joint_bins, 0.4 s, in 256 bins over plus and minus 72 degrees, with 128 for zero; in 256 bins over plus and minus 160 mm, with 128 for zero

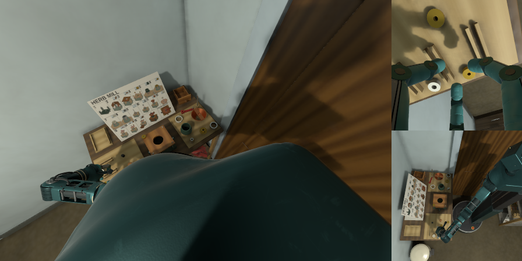R joints -51 36 55 -39 -101 -78, 428 326 865, 0 0 -100, -57 82 0, 38, tips 0 -28 152, 23 13 152, -24 14 152. Torso joints 747. Base. Camera 83 -34 1621, 38 -25 -89, -55 -84 0

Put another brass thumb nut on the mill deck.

126 122 140 126 139 104 65 128 128 128 128 128 128 128 128 128 128 128 128 128
